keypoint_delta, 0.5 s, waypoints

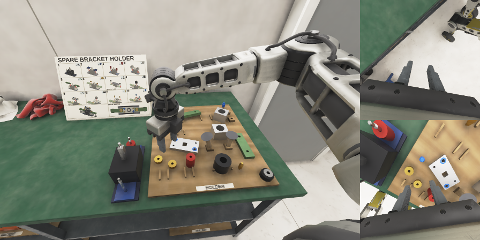R -39 350 299, -1 100 1, 59 0 81, 46. L -495 278 2, 0 100 0, 69 0 -73, 36. Base. Head -20 40. Camera 1256, 0 65 76, 100 0 0

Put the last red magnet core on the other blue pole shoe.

R576517481527500485471500509 L500500500500499499500499499 B500500500
